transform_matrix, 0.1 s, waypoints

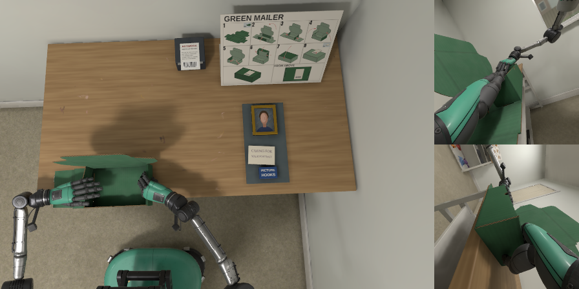R 585 -98 828, 63 32 -71, 0 91 41, 5, tips 10 37 122, 20 55 123, 4 59 124, -13 64 123, -26 72 110. L 517 136 802, -3 -63 -78, -23 76 -61, 28, tips 48 -105 75, 27 -144 97, 4 -153 102, -17 -145 98, -40 -123 85. Base. Camera 525 -356 1928, 18 0 -98, 0 -100 0
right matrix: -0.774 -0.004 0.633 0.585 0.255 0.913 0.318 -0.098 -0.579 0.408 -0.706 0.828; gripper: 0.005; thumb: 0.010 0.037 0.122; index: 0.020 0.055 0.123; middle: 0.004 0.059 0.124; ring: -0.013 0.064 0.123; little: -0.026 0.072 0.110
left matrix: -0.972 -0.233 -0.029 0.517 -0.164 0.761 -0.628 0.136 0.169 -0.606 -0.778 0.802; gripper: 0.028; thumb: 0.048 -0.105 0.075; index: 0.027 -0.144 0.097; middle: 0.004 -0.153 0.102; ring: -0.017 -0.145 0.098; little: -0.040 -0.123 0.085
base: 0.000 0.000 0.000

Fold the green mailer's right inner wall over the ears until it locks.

right matrix: -0.767 0.006 0.641 0.587 0.243 0.928 0.282 -0.097 -0.593 0.372 -0.714 0.827; gripper: 0.000; thumb: 0.021 0.061 0.112; index: 0.020 0.051 0.122; middle: 0.004 0.051 0.120; ring: -0.012 0.053 0.119; little: -0.028 0.062 0.108
left matrix: -0.965 -0.256 -0.054 0.517 -0.169 0.769 -0.617 0.135 0.199 -0.586 -0.785 0.793; gripper: 0.029; thumb: 0.049 -0.104 0.077; little: -0.041 -0.120 0.088
base: 0.000 0.000 -0.001
